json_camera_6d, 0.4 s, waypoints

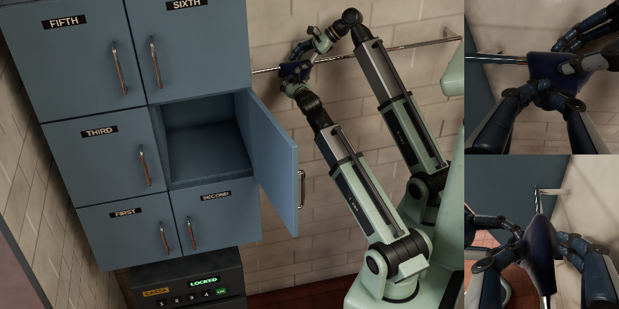R 234 -333 1738, -72 54 43, -13 -72 69, 45, tips 0 -32 145, 12 30 147, -12 30 147. L 210 -269 1730, -16 -46 87, 98 -18 9, 0, tips 0 1 145, 12 6 143, -12 -10 148. Camera 2299, -9 -78 -62
{"right": {"position": [0.234, -0.333, 1.738], "rotation": [-0.682, -0.439, -0.584, -0.127, -0.715, 0.687], "gripper": 0.045, "thumb": [0.000, -0.032, 0.145], "index": [0.012, 0.030, 0.147], "middle": [-0.012, 0.030, 0.147]}, "left": {"position": [0.210, -0.269, 1.730], "rotation": [-0.114, -0.871, -0.478, 0.981, -0.176, 0.085], "gripper": 0.000, "thumb": [0.000, 0.001, 0.145], "index": [0.012, 0.006, 0.143], "middle": [-0.012, -0.010, 0.148]}}

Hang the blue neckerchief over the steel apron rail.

{"right": {"position": [0.234, -0.332, 1.739], "rotation": [-0.682, -0.440, -0.584, -0.127, -0.716, 0.687], "gripper": 0.043, "thumb": [0.000, -0.027, 0.145], "index": [0.012, 0.025, 0.147], "middle": [-0.012, 0.025, 0.147]}, "left": {"position": [0.209, -0.269, 1.729], "rotation": [-0.114, -0.871, -0.478, 0.981, -0.175, 0.085], "gripper": 0.000, "thumb": [0.000, -0.023, 0.129], "index": [0.012, 0.016, 0.136], "middle": [-0.012, 0.014, 0.136]}}
